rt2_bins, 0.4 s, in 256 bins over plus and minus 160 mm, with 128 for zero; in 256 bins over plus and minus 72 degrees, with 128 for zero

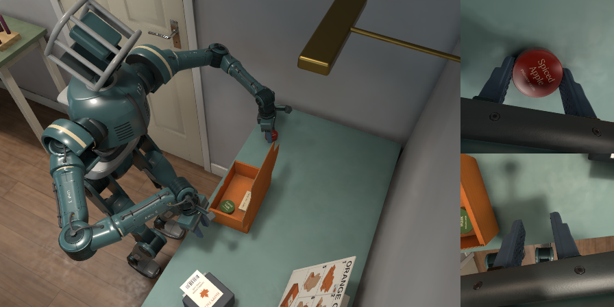R 480 -179 933, 22 3 -98, 8 -100 -1, 32. L 478 393 816, 17 4 -99, 25 -97 0, 55. Base. Camera 867 -659 2061, -31 55 -78, 89 46 -3

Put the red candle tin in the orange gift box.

0 128 128 128 128 128 128 180 124 106 186 129 126 124 142 128 128 128
